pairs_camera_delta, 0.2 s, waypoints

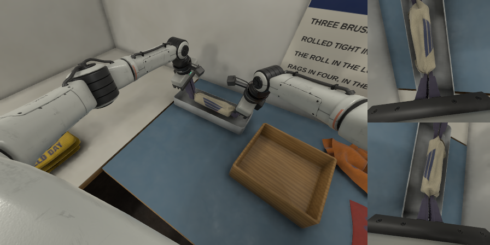R 216 -38 684, -4 30 95, 53 -80 28, 3. L 41 -127 764, 24 46 85, -54 80 -28, 4. Base. Head 25 48. Camera 521, 0 -67 -74

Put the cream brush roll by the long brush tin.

R: position x=+4 y=+3 z=+11 rotation rx=+0.7 ry=+0.0 rz=+0.0 grip=+1 | L: position x=+4 y=+3 z=+11 rotation rx=+0.5 ry=+0.3 rz=-0.4 grip=+1 | base forward=+0 left=+0 turn_left=+0.0 | head pan=+0.1 tilt=+0.0
